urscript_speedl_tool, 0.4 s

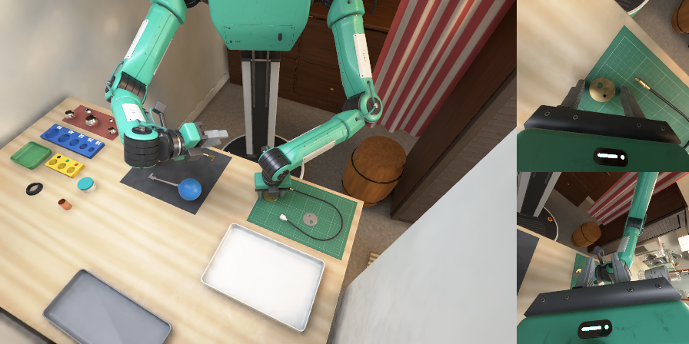R -104 553 507, 71 44 54, 57 -81 -9, 30. L 44 826 499, -1 99 14, 100 1 5, 65. Base. Camera 842, 0 81 58, 100 0 0

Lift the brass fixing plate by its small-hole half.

speedl(in_tool([0.000, 0.000, 0.000, 0.00, 0.00, 0.00]), a=5) # right
rq_move(185) # right
speedl(in_tool([0.000, 0.001, 0.005, -0.01, 0.00, -0.02]), a=5) # left
rq_move(198) # left
set_base([0.000, 0.000, 0.000])
